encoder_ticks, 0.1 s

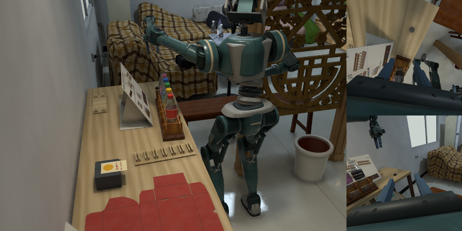R joints 34 49 -93 133 117 50 97, 348 -21 162, 77 63 0, 63 -77 1, 54. L joints 109 41 -107 54 105 -104 9, 547 383 294, -16 1 -99, -4 -100 -1, 52. Torso joints 397. Base. Camera -1523 890 971, 84 -25 -48, -31 -95 -4
2435,2603,985,3565,3376,2617,3153,54,3292,2518,828,2662,3244,860,2149,52,397,0,0,2048

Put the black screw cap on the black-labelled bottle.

2435,2603,985,3564,3375,2616,3154,54,3257,2483,815,2615,3250,903,2369,52,397,0,0,2048
